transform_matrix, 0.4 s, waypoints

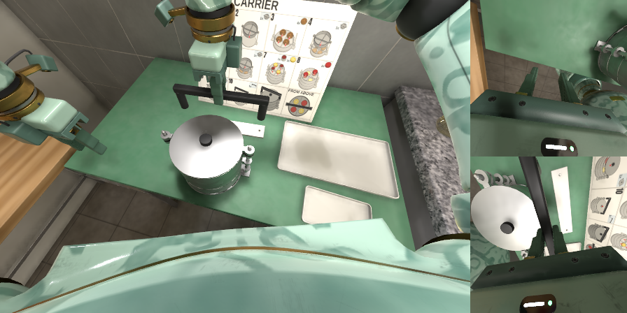R 444 7 188, 1 -1 -100, 96 -27 1, 17. L 360 301 142, 0 -1 -100, -27 -96 1, 42. Base. Camera 158 -5 436, 46 -4 -89, -8 -100 0
right matrix: 0.273 0.962 0.006 0.444 0.962 -0.273 -0.008 0.007 -0.006 0.008 -1.000 0.188; gripper: 0.017
left matrix: 0.962 -0.273 0.000 0.360 -0.273 -0.962 -0.007 0.301 0.002 0.006 -1.000 0.142; gripper: 0.042
base: 0.000 0.000 0.000

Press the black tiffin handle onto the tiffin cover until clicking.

right matrix: 0.275 0.961 -0.004 0.408 0.961 -0.275 -0.006 0.023 -0.007 -0.002 -1.000 0.215; gripper: 0.000
left matrix: 0.962 -0.273 0.001 0.361 -0.273 -0.962 -0.007 0.301 0.003 0.006 -1.000 0.142
